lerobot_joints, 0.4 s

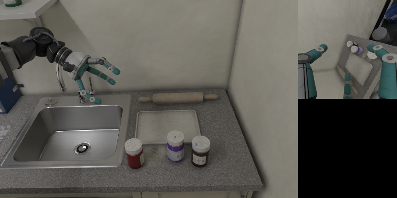R joints 32 14 14 -56 -76 -99, 395 -445 1294, -22 -81 -55, 15 53 -84, 111, tips 0 -64 146, 55 32 146, -55 32 146. Torso joints 948. Camera -250 -620 1717, 80 6 -60, 2 -100 -6
{"j1.pos": 31.7, "j2.pos": 14.3, "j3.pos": 14.3, "j4.pos": -55.8, "j5.pos": -76.1, "j6.pos": -99.0, "grip.pos": 78, "thumb_x.pos": 0.0, "thumb_y.pos": -63.6, "thumb_z.pos": 146.5, "index_x.pos": 54.8, "index_y.pos": 32.0, "index_z.pos": 146.4, "middle_x.pos": -54.8, "middle_y.pos": 32.0, "middle_z.pos": 146.4, "t1.pos": 948.5}

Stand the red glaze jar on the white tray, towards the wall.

{"j1.pos": 31.7, "j2.pos": 14.3, "j3.pos": 14.3, "j4.pos": -55.8, "j5.pos": -76.1, "j6.pos": -99.0, "grip.pos": 78, "thumb_x.pos": 0.0, "thumb_y.pos": -63.0, "thumb_z.pos": 146.7, "index_x.pos": 54.9, "index_y.pos": 32.1, "index_z.pos": 146.3, "middle_x.pos": -54.8, "middle_y.pos": 32.1, "middle_z.pos": 146.4, "t1.pos": 932.9}
